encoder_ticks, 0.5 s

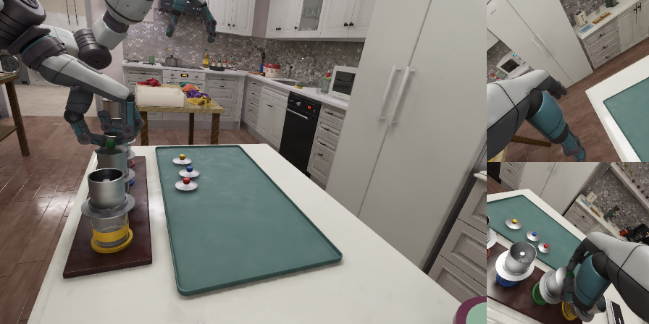R joints 138 71 -109 142 53 -78 76, 574 -260 154, 6 -9 -99, 100 -4 7, 4, tips 24 39 133, 27 73 136, 9 55 83. L joints 106 31 -38 94 49 -109 36, 818 189 384, 0 0 -100, -100 0 0, 119, tips 22 14 152, 30 -130 154, 6 -130 154. Torso joints 428. Camera 607 -798 353, 39 83 -39, 92 -38 11
3620,2858,810,3658,2655,1156,2911,4,24,39,133,27,73,136,9,55,83,3258,2404,1618,3121,2605,805,2462,119,22,14,152,30,-130,154,6,-130,154,428

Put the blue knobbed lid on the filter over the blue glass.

3629,2856,822,3654,2675,1149,2903,13,24,35,133,26,80,136,9,54,88,3258,2404,1618,3121,2605,805,2462,119,22,14,152,30,-130,154,6,-130,154,428
